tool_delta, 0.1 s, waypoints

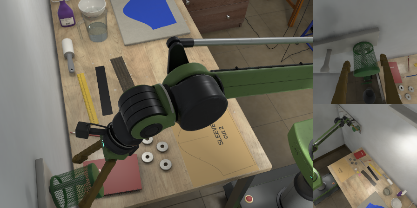R -168 690 305, -56 81 -17, -27 1 96, 96. Camera 1163, 0 80 60, 100 0 0

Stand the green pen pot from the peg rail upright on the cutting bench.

R500500512500498500500
